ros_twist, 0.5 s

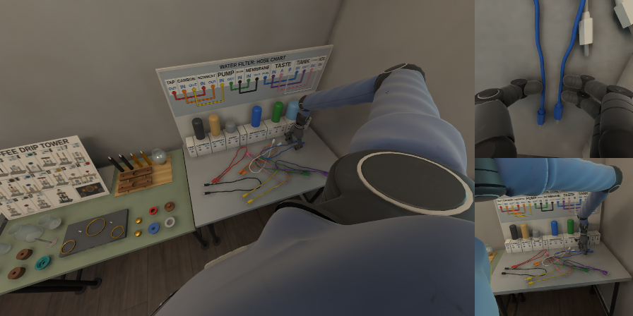R 572 -854 4, 0 0 -100, 98 -19 0, 32, tips 0 -30 159, 15 24 160, -15 24 160. Base. Head -34 52. Camera 117 -54 905, 51 -35 -79, -57 -82 0

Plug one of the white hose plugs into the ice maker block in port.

twist: {linear: {x: 0.000, y: 0.000, z: 0.000}, angular: {x: 0.00, y: 0.00, z: 0.00}}
gripper: {position: 0.016}
thumb: {thumb_x: 0.000, thumb_y: 0.011, thumb_z: 0.000}
index: {index_x: 0.000, index_y: -0.015, index_z: 0.000}
middle: {middle_x: 0.000, middle_y: -0.015, middle_z: 0.000}
cmd_vel: {linear: {x: 0.000, y: 0.000}, angular: {z: 0.000}}
head: {pan: 0.00, tilt: 0.00}
